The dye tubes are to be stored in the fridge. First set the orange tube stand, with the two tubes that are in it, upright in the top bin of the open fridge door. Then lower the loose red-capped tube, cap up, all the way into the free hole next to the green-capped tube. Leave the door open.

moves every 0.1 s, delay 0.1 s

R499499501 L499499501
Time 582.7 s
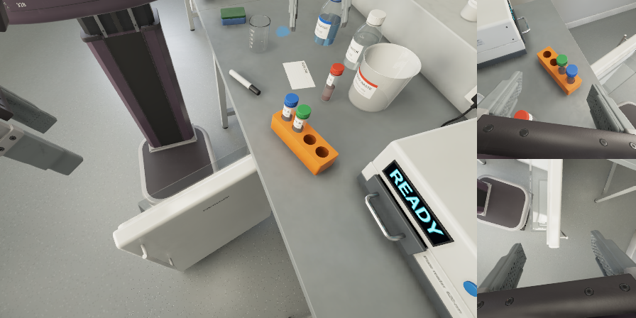C560 R437569298527596510568488427094e398466336 L542578378497563422404519519094e524475421

R499502501 L499501501
R499508501e500508500 L499507501e500509500
R498512501e500514501 L499512500e499514500
R498512501e499513501 L499511500e499513500
R499505500e500507500 L499505501
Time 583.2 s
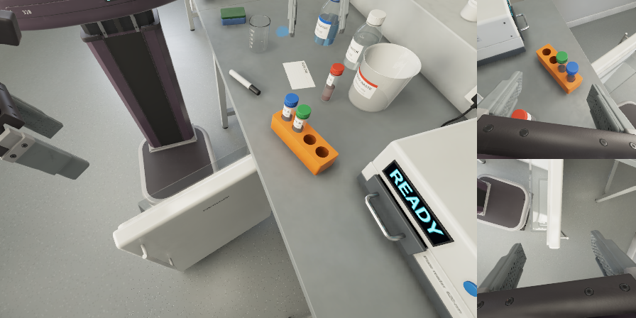C560 R437573298527596510568489427094e398469336 L542582378497563422404519519094e525479421

hold
L498499501
hold
hold
R497500500 L497502496501507497460
R496500499500501500500 L494505492503515495460
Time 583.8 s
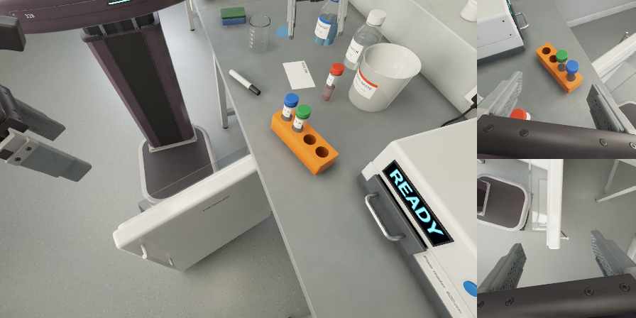C560 R437574298527596510568489427094e398471336 L542583378497563422404519519094e524480421

R494499497500502500500 L492508487506524492460
R491499495500502500500 L490511483507532489500
R489500493500503500500 L491513481507536487460
R487500492500504500500 L493513480508538486473
R486499492500504500500 L496513480507538485500
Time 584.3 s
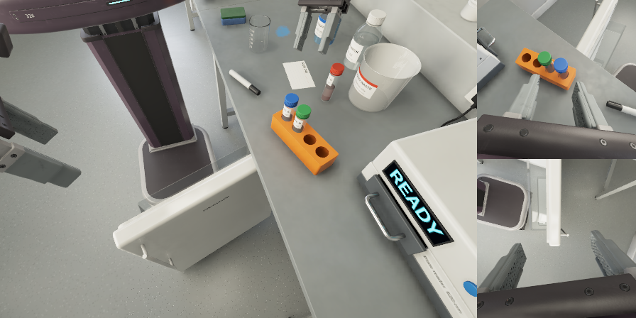C560 R434574296527596509565489425094e396471335 L538588370473573437429529564048e527482408

R484499492500505500500 L499513480506538485500
R483499492500505500500 L503513478506538484500
R483499492500505500500 L507513476505537483500
R483499492500505500500 L509513474504537483500
R482499492499505500500 L512513472504537482500
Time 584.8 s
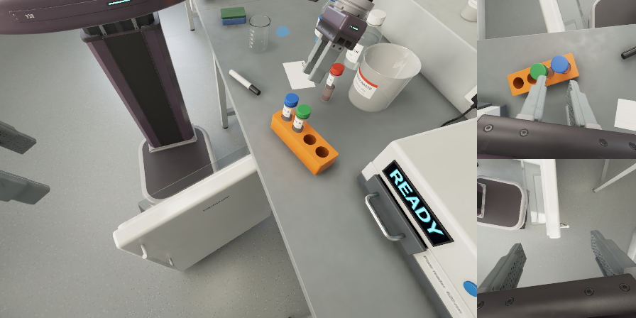C560 R426574291528596507558489419094e391471333 L539596358463589472498529596030e526486387

R482500492499505500500 L516513468503537481500
R483500493500505500500 L518513465502537481500
R484499494500504500500 L520516463501536481500
R486499495500504500500 L521521462501533481500
R488499497500503500500 L515531473500522486500
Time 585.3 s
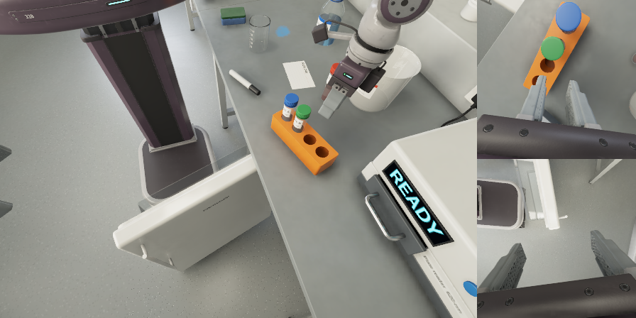C560 R417574286529596504551488415094e387471331 L549605340486599497569511572030e521494368

R490499498500502500500 L508538486500512492500
R492499499500502500500 L503534495499505496500
R495499499 L500524500
R497499500 L499511502
hold
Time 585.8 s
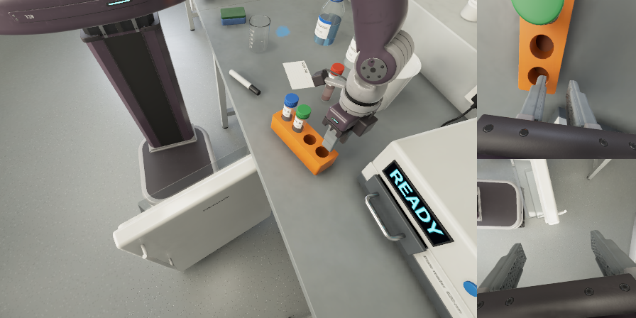C560 R413574284529596503547488412094e384471331 L554622331500600500585500553030e521509360

L499499502
hold
hold
hold
R498499501 L499498501
R498499502 L498497502
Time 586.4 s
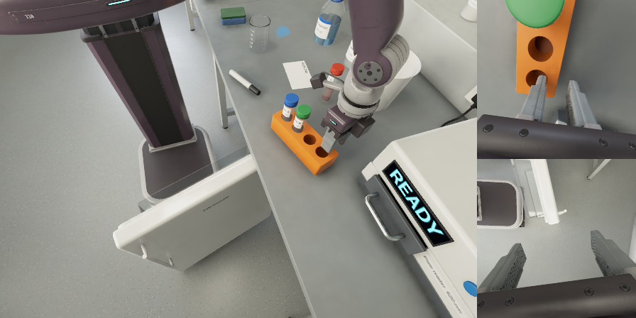C560 R412574284529596503547489412094e384471331 L554623332500600500584500554030e522510360

hold
hold
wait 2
L498501499
L496502498
L496503498
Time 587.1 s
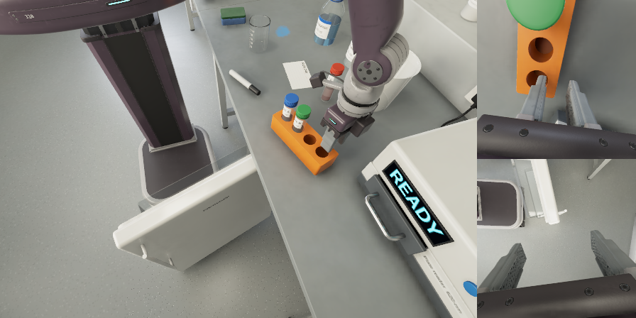C560 R412574284529596503547488412094e384470331 L553623332500600500584500554030e521510360

L497503499
L498504500
L498505501
L498505501
L499504500
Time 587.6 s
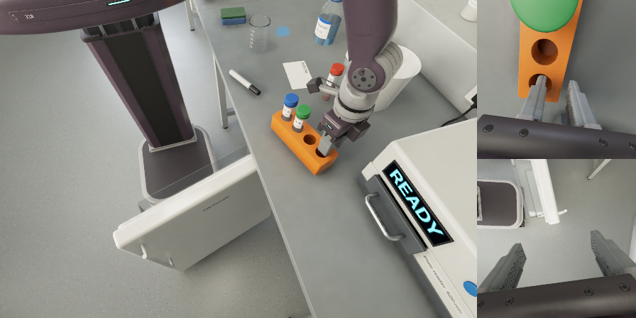C560 R412574284529596503547488412094e384470331 L552625331500600500584500554030e521512359

L499504500
L499504501
L499505501
L499505501
L499504501
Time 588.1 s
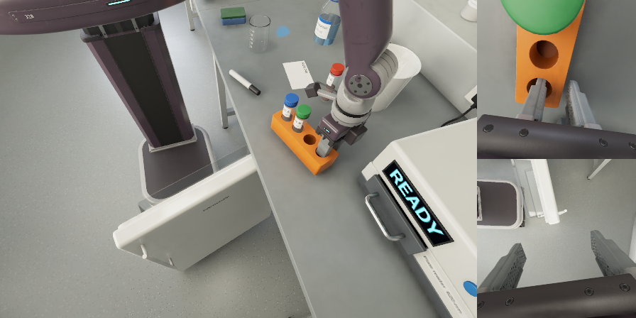C560 R412574284529596503547488412094e384470331 L552628331500600500584500554030e522515359

L499503501
hold
hold
L499499500500500500469
hold
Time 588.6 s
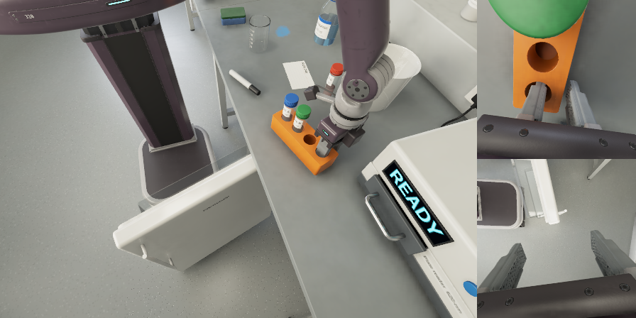C560 R412574284529596503547488412094e384470331 L552630331500600500584500554030e522516359

hold
L499499501
hold
hold
L499488501
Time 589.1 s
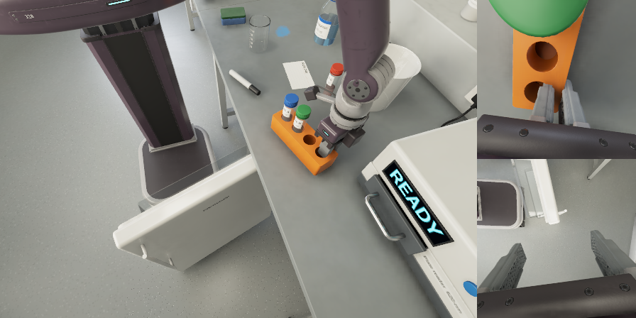C560 R412574284529596503547489412094e384470331 L552630331500600500584500554013e522517359

L497478501500499500500
L488474502500495501500
L477476503501489501500
L468484504501485500500
L464493505500483501500
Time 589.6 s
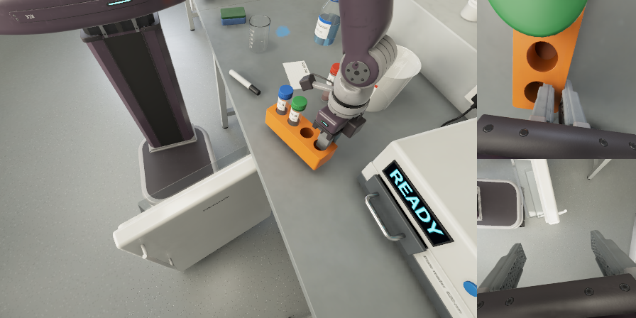C560 R412574284529596503547489412094e384470331 L548621331500600499579500561013e519506359

L462497505500482501500
L462497505501482501500
L462498505501482501500
L461498505500482501500
L461498505500482501500
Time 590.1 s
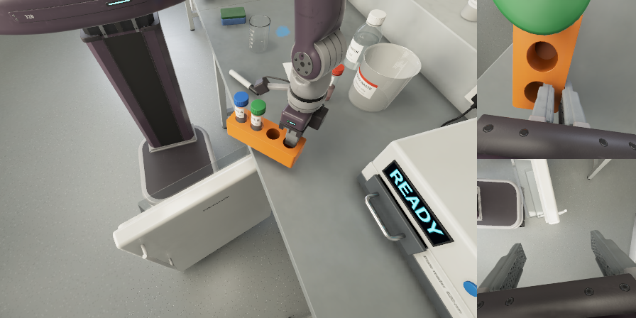C560 R412574284529596503547489412094e384470331 L528620333501600500554500584013e510498355

L462497505500482502500
L462498506500481502500
Re500502499 L462499506500481501500e481495488
L461500505500482501500
L461502505500482501500
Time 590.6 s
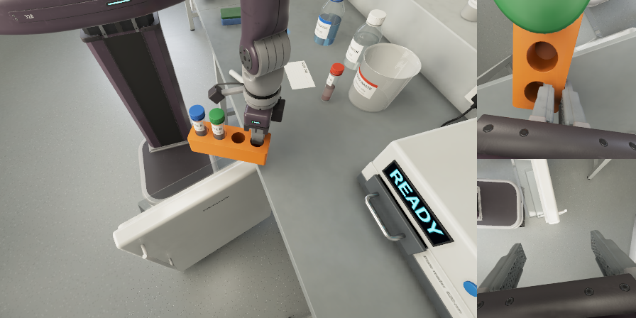C560 R412574284529596503547489412094e384471331 L508619335501600499521501598013e499494349

L460506506500482501500
L460509505501482500500
L459513504501482501500e469514484
L458517503500482501500
L458521503499482501500
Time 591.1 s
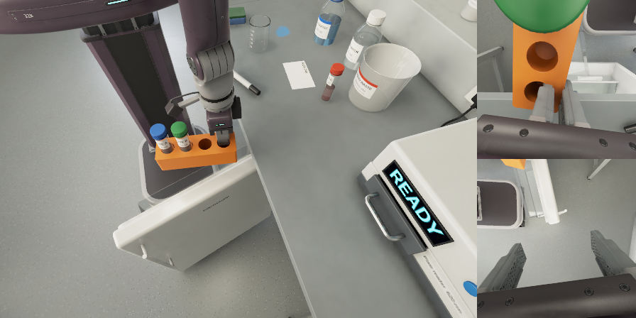C560 R412574284529596503547488412094e384470331 L486624338501600500486500599013e485497341

L457523505499482502500
L459522505499483502500
L463521505500485502500
L472516504500488502500
L481510502499492501500
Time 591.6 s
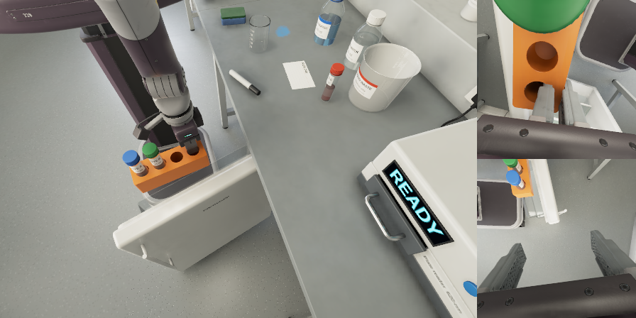C560 R412574284529596503547488412094e384470331 L464636340502600501455500589013e464510335

L491504501499496501500
hold
hold
hold
hold
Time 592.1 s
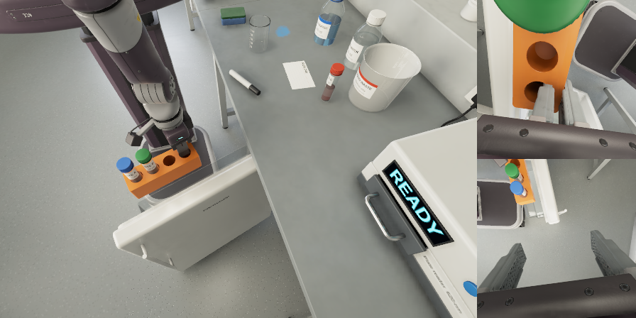C560 R412574284529596503547488412094e384470331 L459639340501600501448500586013e459513334

L500499500499500501500
L501499500
hold
L500499501
hold
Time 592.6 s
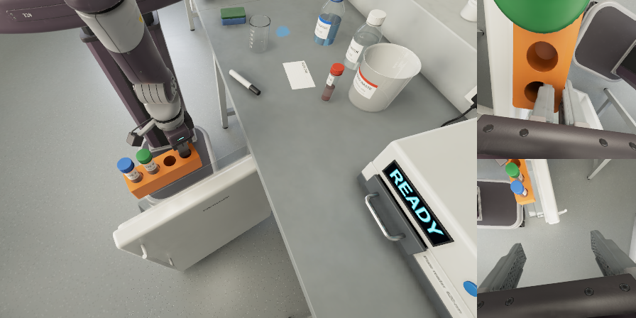C560 R412574284529596503547488412094e384470331 L460640340500600500448500586013e460513334

hold
L501509500
L501522500
L501535500
L501544499
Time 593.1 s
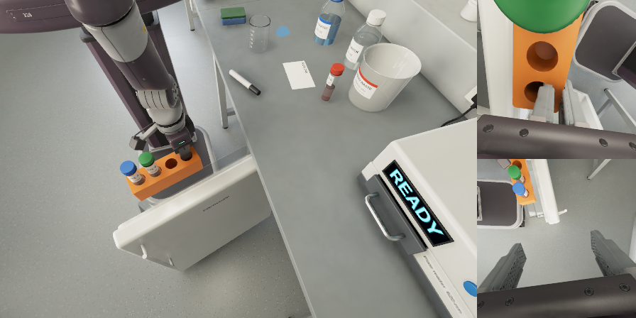C560 R412574284529596503547488412094e384470331 L460645339501600501448500586013e460518333

L501548499498501501500
L501548499
L501545499
L501542500
L500536501
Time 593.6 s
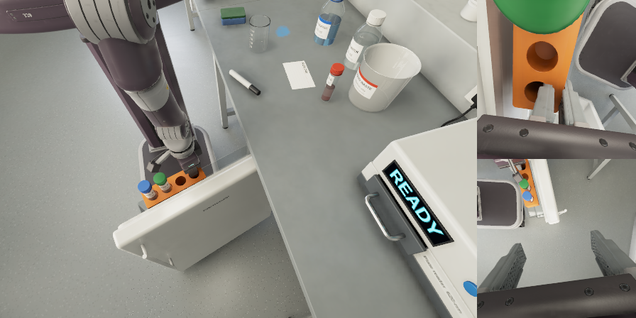C560 R412574284529596503547488412094e384470331 L460671338500600501449500586013e460544334

L500530500
L500528500
L500527501
L500523501
L501518501
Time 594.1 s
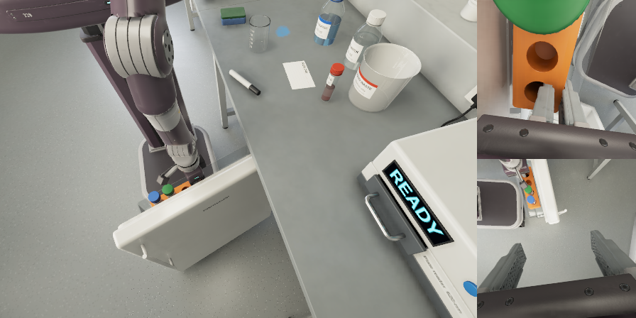C560 R412574284529596503547488412094e384470331 L460689338500600501449500586013e460562340

L501509500
L500501501499500500500
L500498500
hold
hold
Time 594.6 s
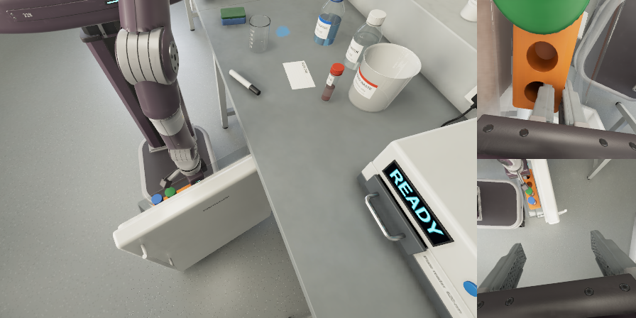C560 R412574284529596503547488412094e384470331 L460695339500600500449500586013e461568343

hold
Le499499504
L500498500499500500500
hold
L500499501
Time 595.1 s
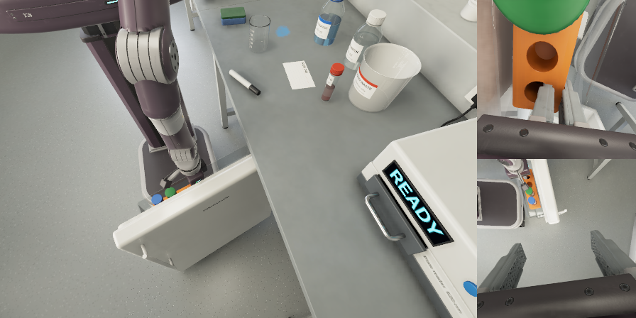C560 R412574284529596503547488412094e384470331 L460694338500600500449500586013e460568343

hold
hold
L501500500
L501502500
L500503500
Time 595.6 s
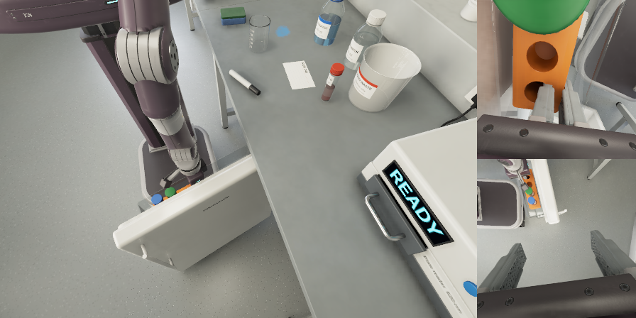C560 R412574284529596503547488412094e384470331 L460695339501600500449500586013e461568344

L500503500
L500504501
L500504500
L500498500
hold
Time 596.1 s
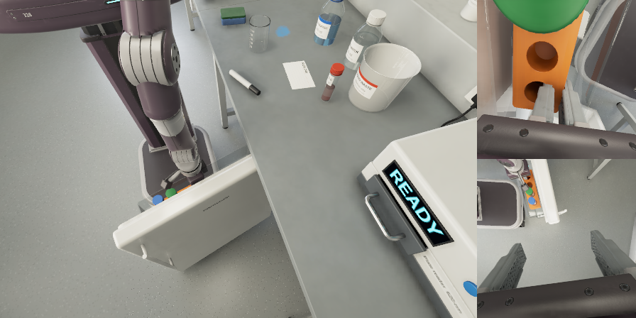C560 R412574284529596503547488412094e384470331 L460697339501600500449500586013e461570345

L500499499
hold
hold
hold
L500499500500500500510
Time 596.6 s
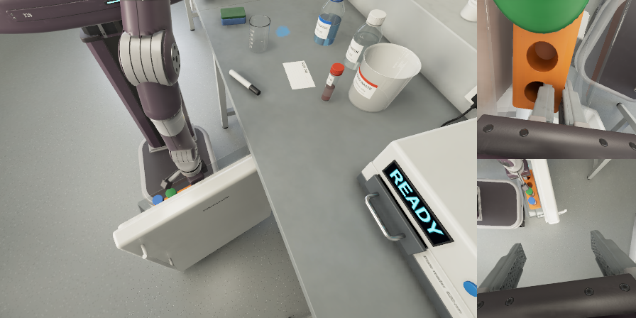C560 R412574284529596503547488412094e384470331 L460697339501600500449500586013e461570345

L500499499500500500508
hold
hold
L500499501
L500491501
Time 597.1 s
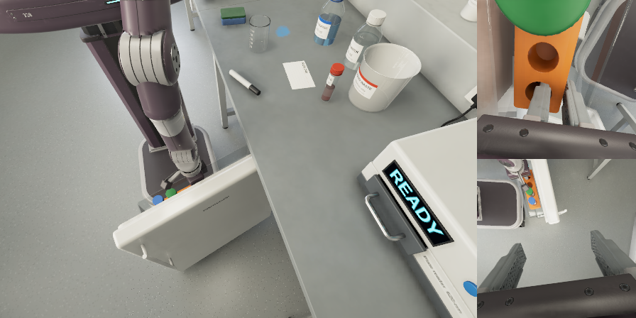C560 R412574284529596503547488412094e384470331 L460697338501600500449500586021e461570345

L500481501
L499473501499500502500
L497466502499500505500
L495457505499500509500
L494450506498499512500
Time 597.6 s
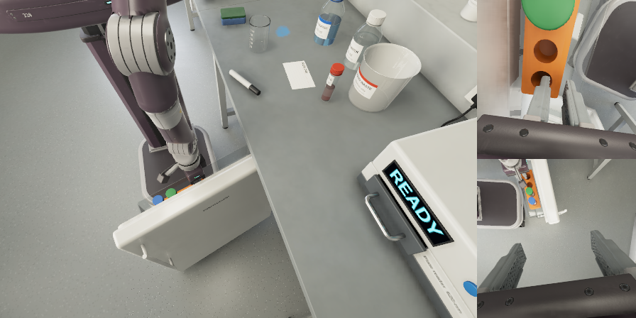C560 R412574284529596503547488412094e384470331 L460685339497600498449500586021e462559340

L495446508496498513500
L498445508495497514534
L504447508494494513500
L509448508492490512500
L513450508490488511500
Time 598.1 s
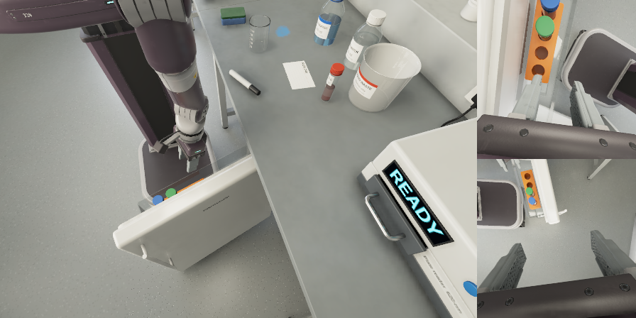C560 R412574284529596503547489412094e384470331 L459657341476596488445497583054e476534335

L516453507490487510500
L519455507490487509500
L521457508490486509500
L523461509491485508500
L526464510492484506500
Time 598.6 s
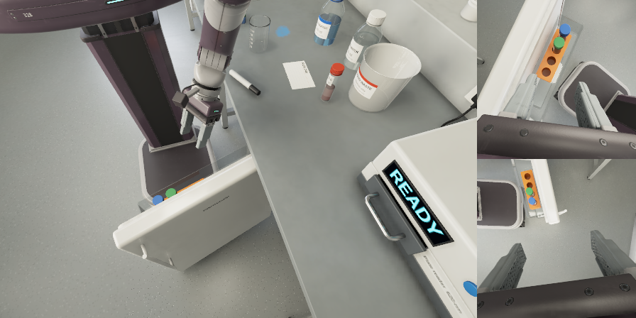C560 R412574284529596503547489412094e384470331 L468632346466587463427500568055e501517347

L529469512492483504500
L532475514493483503500
L535480515494482503500
L537484516495482502500
L538485516496482501500
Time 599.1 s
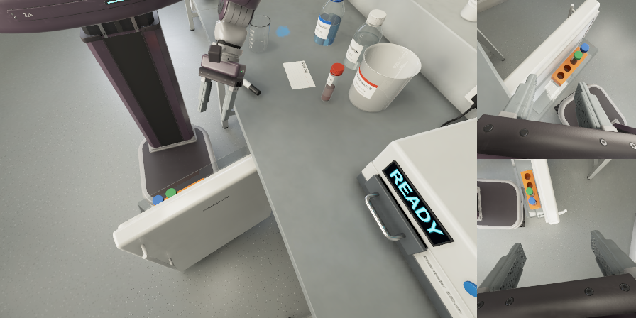C560 R412574284529596503547489412094e384470331 L484616353475578442409502542055e523509372

L538485516496481500500
L537486517496481501500
L537486517496482501500
L537486517496482500500
L537486518496482500500
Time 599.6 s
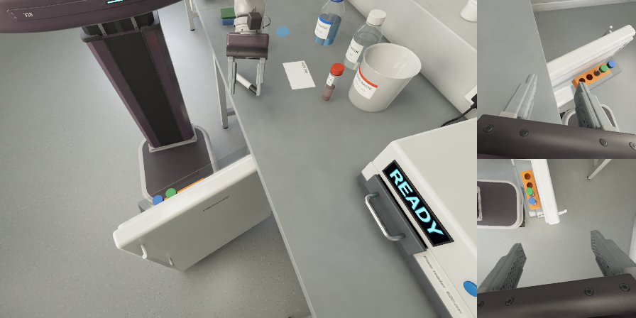C560 R412574284529596503547489412094e384471331 L505609362496572431400502508055e532503399

L537487518496482501500
L538489518497482501500
L538491518498481500500
L538494519498481500500
L538496520498481500500
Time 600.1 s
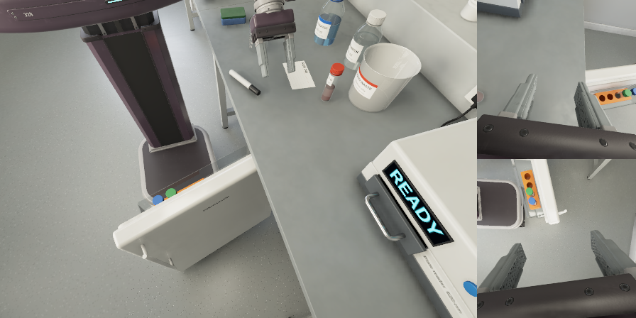C560 R412574284529596503547489412094e384471330 L525603372519568429403500474055e531497415

L538498520499482500500
L538500520500481499500
L538501520500481499500
L536501520500482500500
L534501519501483500500
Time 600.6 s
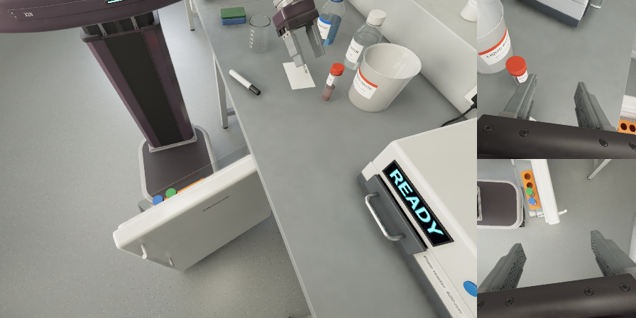C560 R412574284529596503547488412094e384471331 L547602383543567439419500442055e531496421

L526501515501487499500
L516500510500491499500
L507499505
hold
L499499500501500500500
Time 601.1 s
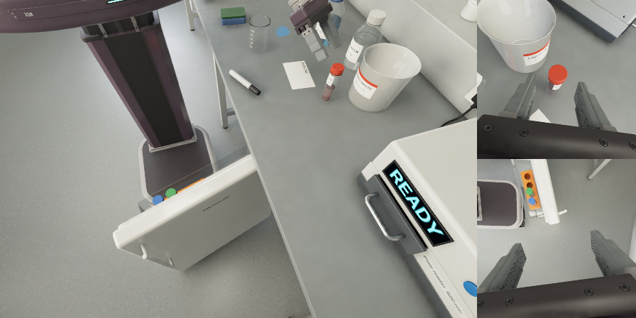C560 R412574284529596503547488412094e384471331 L559603390555566449432500426055e531496422

hold
hold
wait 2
L498499501
L497499501
hold
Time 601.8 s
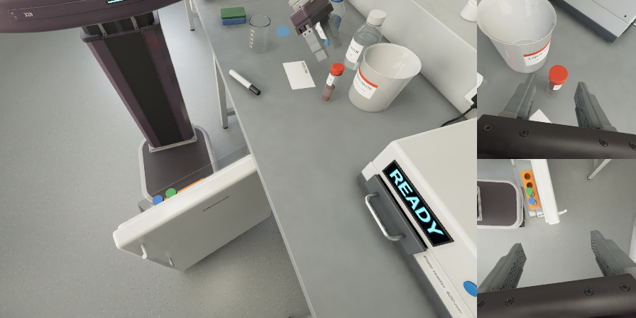C560 R412574284529596503547488412094e384471331 L559603390555567450432500426055e531496421

L498498501
hold
hold
L502505496
L506511492
L507513491
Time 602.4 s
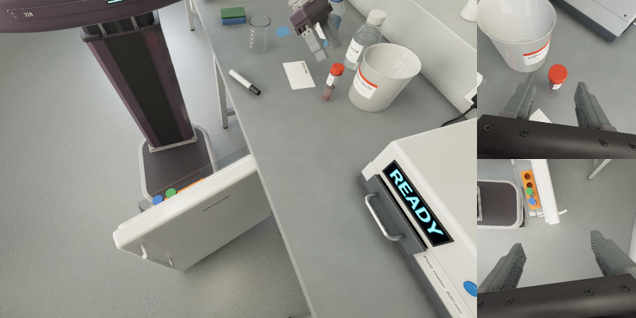C560 R412574284529596503547488412094e384471331 L559604390555567450432500426055e532497420

L508511491
L508510492
L506509493
L505507494
L505505495
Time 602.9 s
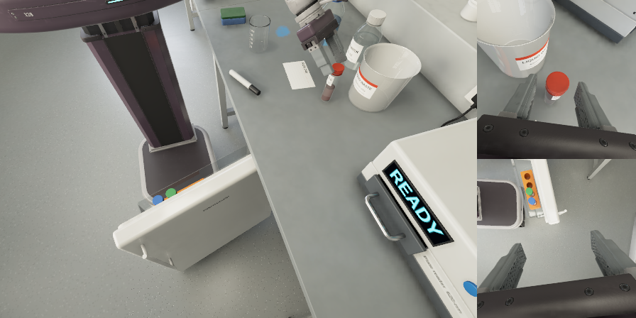C560 R412574284529596503547488412094e384471331 L564611385555567450432500426055e535503415

L502503498
hold
hold
L499498501500500500473
hold
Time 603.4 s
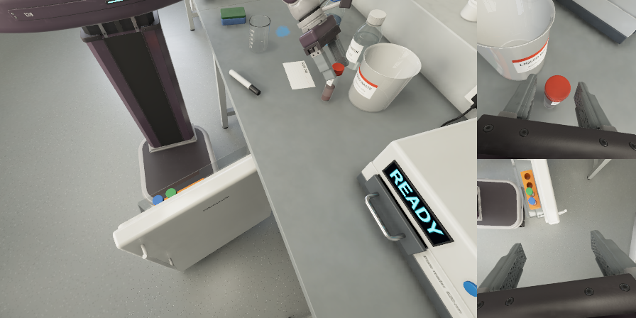C560 R412574284529596503547488412094e384471331 L566613383555567450432500426055e536505414

hold
L499499500
hold
L499499500499500500495
hold
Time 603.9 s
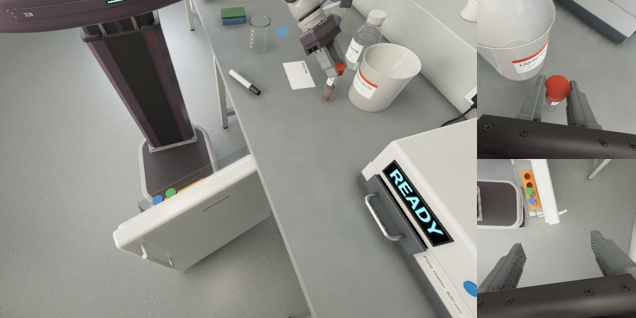C560 R412574284529596503547488412094e384471331 L566613383555567450432500426032e536505413

hold
L498488501
L495477500500501500500
L483475495500506500500
L470479489500512500500
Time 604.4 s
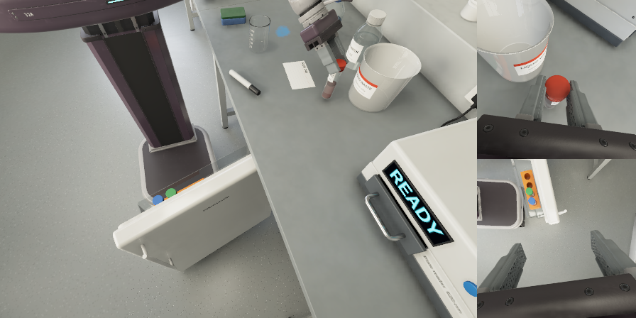C560 R412574284529596503547489412094e384471331 L565608383554567449432500427031e534500414

L460488484499516499500
L453496482499519500500
L451500481499520500500
Re500501500 L450500481500520500500e504506495
L449500481500520500500
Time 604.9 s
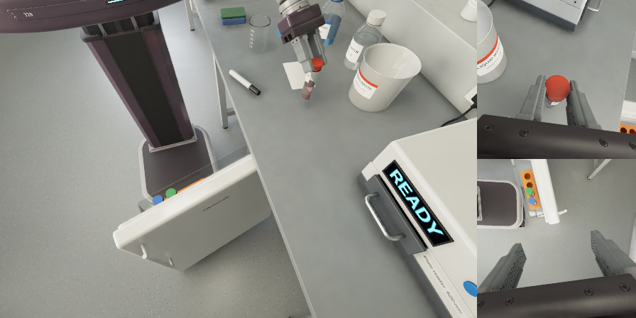C560 R412574284529596503547489412094e384471331 L544603374538567436414500449031e532496413

L449500482499520500500
L449500482499520500500
L449500483499520500500
L449500483500520500500
L449500483500520500500
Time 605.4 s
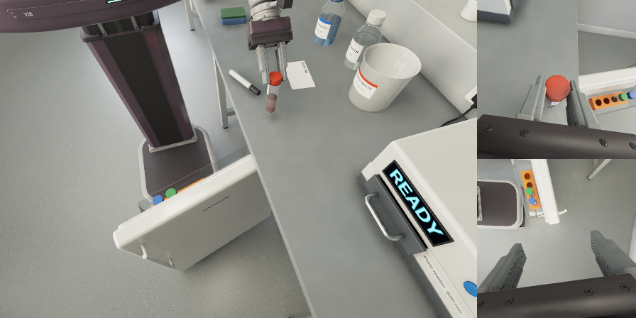C560 R412574284529596503547489412094e384471331 L518603364513567427401500483031e533500406

L449500484500520500500
L449501485499520500500
L451505485499520501500
L454509486500520501500
L457517488500520500500
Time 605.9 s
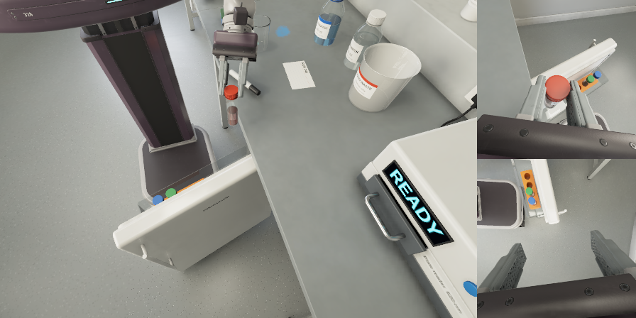C560 R412574284529596503547488412094e384471331 L492605354485567427402500520031e530505387

L462526490500519500500
L469537493500518500500
L475546496500517500500
L481551497500514500500
L486553498500511499500
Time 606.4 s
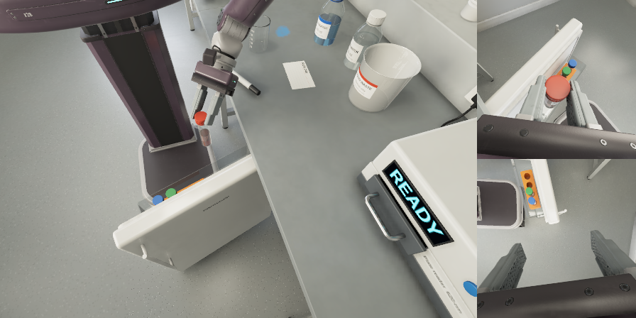C560 R412574284529596503547488412094e384471331 L473622348461567437415500553031e523523367

L490551499500506499500
L492547500501503499500
L495536500
L497523500
L498511501
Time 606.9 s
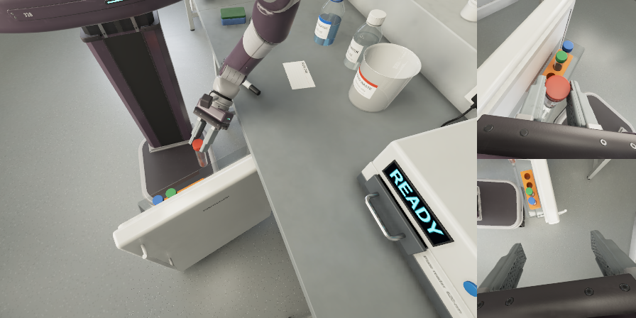C560 R412574284529596503547488412094e384471331 L468648346453567442422500562031e517547362

hold
hold
hold
hold
hold
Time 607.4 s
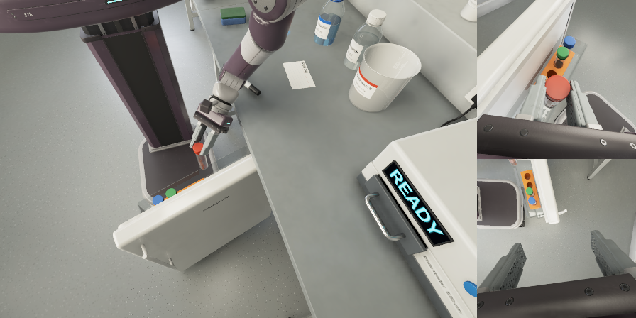C560 R412574284529596503547488412094e384471331 L468651346454567442422500562031e516549362

L501499501
hold
hold
hold
L494501493
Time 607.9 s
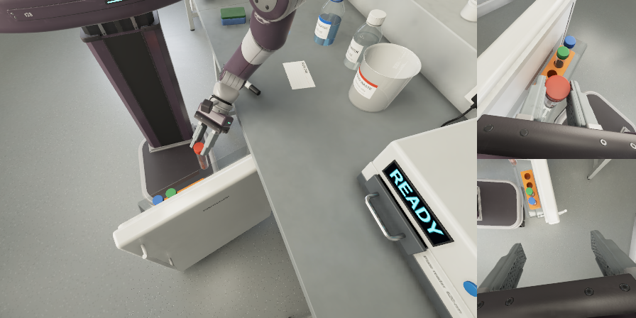C560 R412574284529596503547488412094e384471331 L468651346454567442422500562031e516549363

L488503486
L482505480
L479506476
L479506475
L480507475
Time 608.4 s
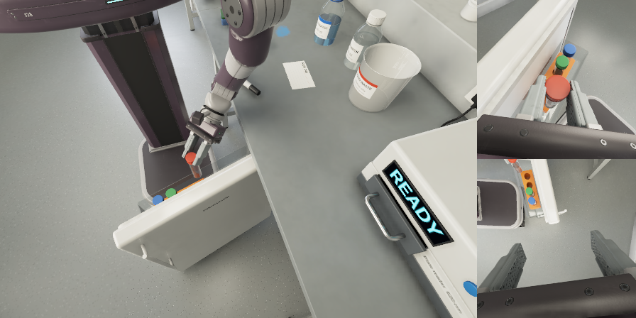C560 R412574284529596503547489412094e384471331 L462653337454567442422500562031e503551351

L483512480
L488517487
L495518493
L499515498
L500508501
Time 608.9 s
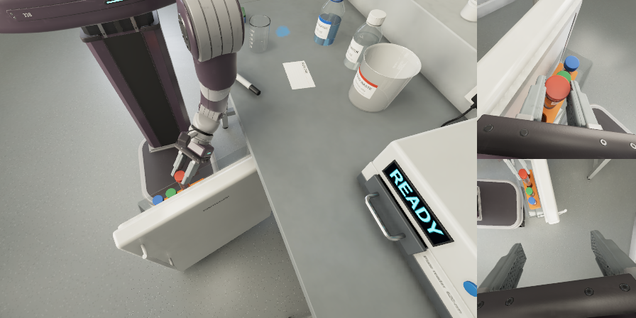C560 R412574284529596503547488412094e384470331 L454661328454567442422500562031e489556345

hold
L500499501500501500500
hold
hold
hold
